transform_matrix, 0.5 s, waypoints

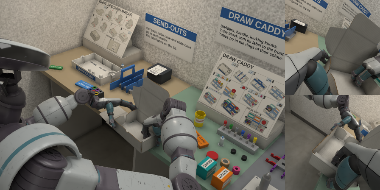R 738 -35 877, 0 -14 -99, 2 99 -14, 41, tips 22 28 153, 30 88 154, 6 90 155. L 736 158 898, 3 -86 -50, -100 -2 -2, 119, tips 22 23 146, 28 -150 141, 5 -141 147. Base. Camera -224 -779 1963, 63 54 -56, 69 -72 7
right matrix: -1.000 0.016 -0.001 0.738 0.016 0.990 -0.143 -0.035 -0.002 -0.143 -0.990 0.877; gripper: 0.041; thumb: 0.022 0.028 0.153; index: 0.030 0.088 0.154; middle: 0.006 0.090 0.155
left matrix: -0.009 -1.000 0.028 0.736 -0.502 -0.019 -0.865 0.158 0.865 -0.022 -0.501 0.898; gripper: 0.119; thumb: 0.022 0.023 0.146; index: 0.028 -0.150 0.141; middle: 0.005 -0.141 0.147
base: 0.000 0.000 0.000

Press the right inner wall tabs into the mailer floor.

right matrix: -1.000 0.018 -0.001 0.739 0.018 0.986 -0.166 -0.038 -0.002 -0.166 -0.986 0.863; gripper: 0.047; thumb: 0.021 0.027 0.153; index: 0.029 0.102 0.156; middle: 0.006 0.089 0.155
left matrix: -0.032 -0.999 -0.012 0.747 -0.506 0.027 -0.862 0.155 0.862 -0.021 -0.506 0.895; thumb: 0.020 0.032 0.141; index: 0.030 -0.145 0.144; middle: 0.006 -0.145 0.145
